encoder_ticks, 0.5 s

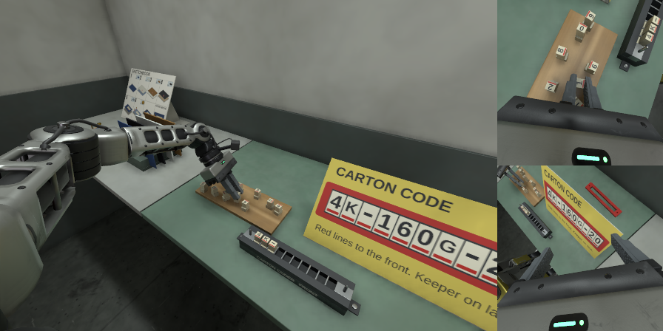R joints 73 73 -41 106 -75 87 -15, 447 -291 314, 40 47 -79, 77 -64 0, 110. L joints 79 54 -96 64 -53 69 -87, 525 304 49, 5 -57 -82, -100 -9 0, 14. Torso joints 400. Base. Head 29 34. Camera 118 43 472, 73 40 -56, 48 -88 0
2884,2874,1582,3252,1200,3033,1880,110,2951,2662,960,2773,1447,2832,1062,14,400,0,0,2048,2373,2431

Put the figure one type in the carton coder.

2884,2874,1582,3252,1200,3033,1880,110,3022,2713,970,2955,1405,2841,1186,10,400,0,0,2048,2373,2431
